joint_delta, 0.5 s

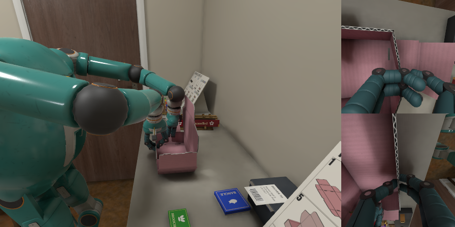R joints 81 38 -80 99 82 -63 -104, 420 17 48, 1 30 -95, -100 -1 -1, 0, tips 0 -7 144, 12 7 146, -12 7 145. L joints 80 33 -76 74 81 -92 -33, 482 119 26, -14 18 -97, 2 98 18, 0, tips 0 31 129, 12 24 91, -12 23 90. Torso joints 482. Base. Camera 430 -646 425, 8 94 -33, 100 -9 -2

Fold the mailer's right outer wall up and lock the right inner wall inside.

R509493506476516492476502t500496500i500503501m500504500 L495498497494498505500500t500500500i500497507m500499504 T499 B500500500
